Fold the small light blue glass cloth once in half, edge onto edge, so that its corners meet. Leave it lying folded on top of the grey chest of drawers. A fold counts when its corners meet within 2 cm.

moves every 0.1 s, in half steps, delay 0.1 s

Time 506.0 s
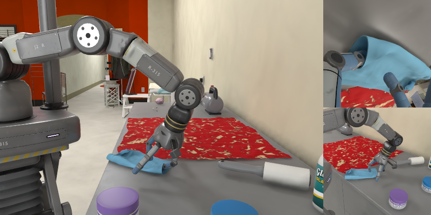C511 R496572425464590526427456552029t500478623i595500609m500521623r407500611e457487418

hold
hold
hold
R501498498t500505500m500495500r497500497
R504500498498500496500
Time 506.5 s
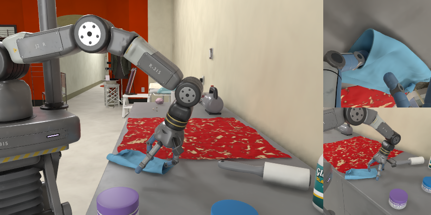C511 R496572426465591523424458549029t500479623i595500609m500521623r407500611e457486420

R505502496496502495500t500505500
R503500495498502496500t500505500m500495500
R503502495498502496500t500505500m500495500
R505502496498502496500t500505500m500495500
R504500498498502496500t500505500m500495500
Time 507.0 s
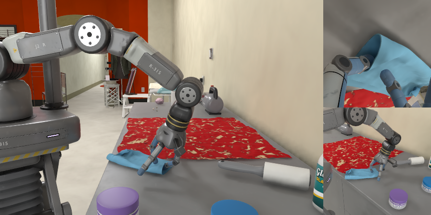C511 R499573425468592521423462551013t500487623i595500609m500514623r407500612e457486419

R502500497498500496500t500505500m500495500
R499500497498500496500t500505500m500495500
R498498499t500505500m500494500
Rt500505500m500494500
Rt500505499m500493501
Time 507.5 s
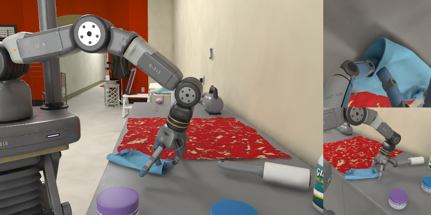C511 R500574424471594520422465552000t500494624i595500609m500508624r407500612e457486419

Rt500507499m500492501
Rt500508496m500486496
Rt500518488i499500501m500472481r499500499
Rt500528478i496500503m500456465r501500501
Rt500531475i494500505m500454459r504500503
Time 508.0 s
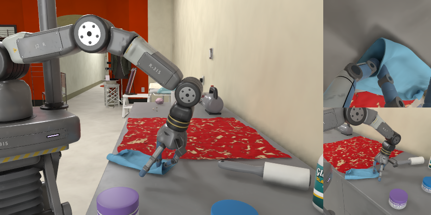C511 R500574424471594520422465552000t500495625i595500610m500506627r408500612e457486419

Ri494500505r497500497
Rr506500504
Rr509500505
Rr511500507
Rr509500505
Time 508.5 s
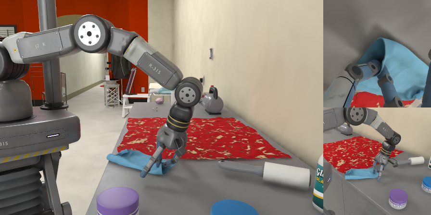C511 R500574424471594520422465552000t500497624i588500615m500506628r415500617e457486419

Rr508500504
hold
Rr505500502
Rr505500501
hold
Rr504500501
Rr505500501
Rr505500501
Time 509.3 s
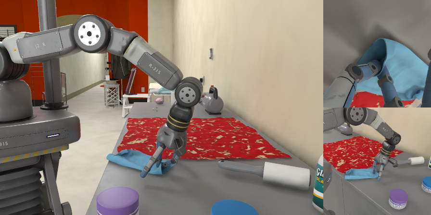C511 R500574424471594520422465552000t500497623i588500615m500506628r430500623e457486419

Rr505500500
Rr505500500
Rr505500500
Rr505500500
Rr504500500
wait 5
R497498501495500504500
R497498501491500506500
R499498502491500506500
